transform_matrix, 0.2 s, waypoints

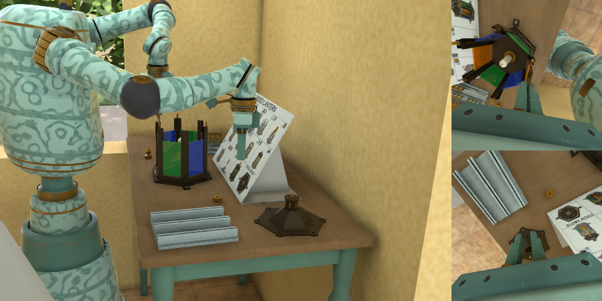R 519 -357 963, 0 0 -100, 26 97 0, 17. L 330 -4 1008, 0 10 -99, -100 0 0, 3. Base. Camera 206 -1505 1336, 22 93 -29, 97 -22 2
right matrix: -0.967 0.257 0.000 0.519 0.257 0.967 0.003 -0.357 0.000 0.003 -1.000 0.963; gripper: 0.017
left matrix: 0.004 -1.000 0.001 0.330 -0.995 -0.004 0.100 -0.004 -0.100 -0.001 -0.995 1.008; gripper: 0.003
base: 0.000 0.000 0.000

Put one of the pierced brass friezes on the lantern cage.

right matrix: -0.967 0.255 -0.001 0.519 0.255 0.967 0.001 -0.357 0.001 0.001 -1.000 0.963
left matrix: 0.004 -1.000 0.000 0.330 -0.995 -0.004 0.100 -0.006 -0.100 -0.001 -0.995 1.005; gripper: 0.000
